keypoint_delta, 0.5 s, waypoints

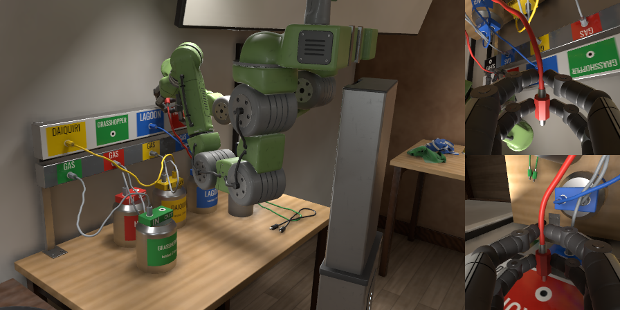R -141 380 1746, 31 87 38, -53 50 -69, 2, tips 18 -9 148, 18 9 148, -18 14 146, -18 -13 146. L -198 246 1369, -31 62 72, -94 -8 -34, 3, tips 18 7 147, 18 -11 148, -18 -14 146, -18 14 146. Base. Camera 767, 1 28 96, 100 -4 0

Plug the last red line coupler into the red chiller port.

R481497515501503493506499499t500541469i500449453m500450460r500549459 L500500501503501499494500497t500481491i500527486m500524489r500477489 B500500500
